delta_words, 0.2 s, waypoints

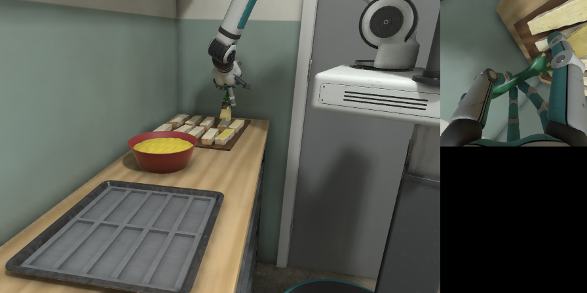R 39 200 1256, 12 57 81, -99 -1 16, 18, tips 0 -17 147, 89 -29 145, 10 13 147, -11 14 147, -96 -31 142. Base. Camera 1205, 1 34 94, 100 -2 0

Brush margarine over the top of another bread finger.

R left 56 up 16 near 79 tipaway 2 ccw 6 close 15t500530479i501500500m503479490r498476488l500500500 B500499500
